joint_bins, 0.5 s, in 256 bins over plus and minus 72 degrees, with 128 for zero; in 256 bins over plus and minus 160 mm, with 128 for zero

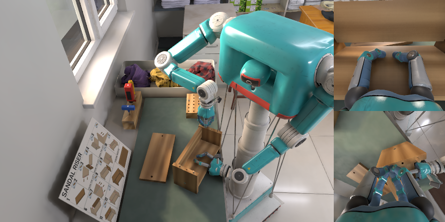R joints 51 34 -77 125 55 -93 48, 265 -105 182, 1 1 -100, 65 76 1, 0, tips 0 -6 123, 6 0 124, 0 6 124, -7 0 124. L joints 3 -12 -4 54 -85 57 -172, 377 -33 58, 42 -90 -6, -63 -34 69, 19, tips 0 18 121, 19 0 123, 0 -14 122, -13 0 122. Torso joints 633. Base. Camera 870 534 1090, -38 -63 -68, -82 57 -7

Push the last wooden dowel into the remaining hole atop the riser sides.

130 129 130 131 131 126 129 36 128 114 131 146 128 133 128 145 132 111 128 132 128 128 128 128 128 128 128 7 128 128 128 128 128 128 128 128 128 128 128 128 128 128 128 128
